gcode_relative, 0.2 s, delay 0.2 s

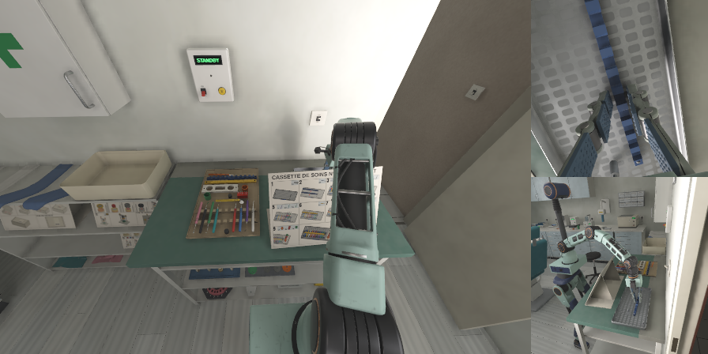R 683 -217 32, 14 1 -99, 99 0 14, 23. Base. Camera 3 132 682, 72 -3 -69, -4 -100 0

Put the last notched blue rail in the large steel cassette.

G91 G1 X0.1 Y1.0 Z10.9
